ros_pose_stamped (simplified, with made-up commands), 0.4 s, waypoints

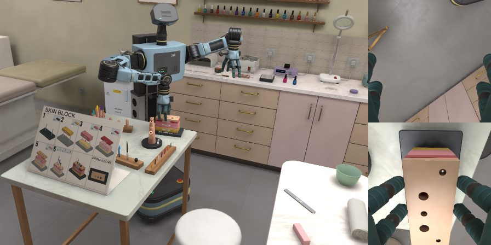R 310 -154 100, 2 1 -100, -66 75 0, 53, tips 19 -33 131, 19 36 131, -19 36 131, -19 -34 131. L 424 237 328, 0 0 -100, -97 26 0, 112, tips 19 66 131, 19 -66 131, -19 -66 131, -19 66 131. Base. Camera 1664 -1105 809, -71 57 -41, 62 79 4
right_pose: {position: {x: 0.3102, y: -0.1536, z: 0.0999}, orientation: {x: -0.355, y: 0.935, z: 0.002, w: 0.009}}
right_gripper: {position: 0.0535}
right_thumb: {thumb_x: 0.0186, thumb_y: -0.0335, thumb_z: 0.1309}
right_index: {index_x: 0.0186, index_y: 0.0362, index_z: 0.1309}
right_middle: {middle_x: -0.0186, middle_y: 0.0357, middle_z: 0.1311}
right_ring: {ring_x: -0.0186, ring_y: -0.0341, ring_z: 0.1312}
left_pose: {position: {x: 0.4241, y: 0.2371, z: 0.3282}, orientation: {x: 0.610, y: -0.793, z: 0.001, w: 0.000}}
left_gripper: {position: 0.1117}
left_thumb: {thumb_x: 0.0186, thumb_y: 0.0661, thumb_z: 0.1310}
left_index: {index_x: 0.0186, index_y: -0.0661, index_z: 0.1310}
left_middle: {middle_x: -0.0186, middle_y: -0.0661, middle_z: 0.1310}
left_ring: {ring_x: -0.0186, ring_y: 0.0661, ring_z: 0.1310}
base: {forward: 0.0000, left: 0.0000, turn_left: 0.000}

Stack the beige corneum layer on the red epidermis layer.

right_pose: {position: {x: 0.3101, y: -0.1543, z: 0.0986}, orientation: {x: -0.355, y: 0.935, z: 0.002, w: 0.009}}
right_gripper: {position: 0.0717}
right_thumb: {thumb_x: 0.0186, thumb_y: -0.0441, thumb_z: 0.1308}
right_index: {index_x: 0.0186, index_y: 0.0439, index_z: 0.1309}
right_middle: {middle_x: -0.0186, middle_y: 0.0435, middle_z: 0.1311}
right_ring: {ring_x: -0.0186, ring_y: -0.0441, ring_z: 0.1312}
left_pose: {position: {x: 0.4243, y: 0.2367, z: 0.3284}, orientation: {x: 0.610, y: -0.793, z: 0.001, w: -0.001}}
base: {forward: -0.0001, left: 0.0001, turn_left: 0.000}
